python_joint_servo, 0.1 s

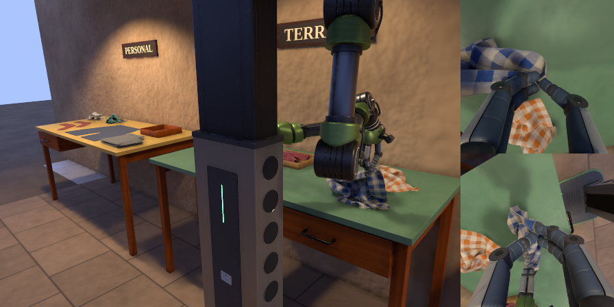R joints -18 -21 133 -21 -77 -149, 376 -167 977, 1 0 -100, -97 25 -1, 0, tips 0 -7 146, 12 6 147, -12 7 147. L joints -35 11 84 -41 -101 -84, 482 27 881, 2 0 -100, 40 92 1, 0, tips 0 10 146, 12 -5 146, -12 -3 147. Torso joints 730. Base. Camera -762 -663 1355, 66 70 -26, 72 -69 -4
right.servo_j([-0.310, -0.361, 2.314, -0.364, -1.340, -2.603])
right.gripper.move(0.000)
right.move_thumb(0.000, -0.007, 0.146)
right.move_index(0.012, 0.006, 0.147)
right.move_middle(-0.012, 0.007, 0.147)
left.servo_j([-0.613, 0.187, 1.474, -0.709, -1.757, -1.468])
left.gripper.move(0.000)
left.move_thumb(0.000, 0.010, 0.146)
left.move_index(0.012, -0.005, 0.146)
left.move_middle(-0.012, -0.003, 0.147)
torso.move(0.730)
base.move(0.000, 0.000, 0.000)

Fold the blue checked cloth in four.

right.servo_j([-0.331, -0.325, 2.344, -0.386, -1.399, -2.590])
right.move_thumb(0.000, 0.015, 0.134)
right.move_index(0.012, -0.010, 0.139)
right.move_middle(-0.012, -0.011, 0.139)
left.servo_j([-0.593, 0.183, 1.591, -0.747, -1.752, -1.613])
left.move_thumb(0.000, -0.012, 0.135)
left.move_index(0.012, 0.011, 0.139)
left.move_middle(-0.012, 0.014, 0.139)
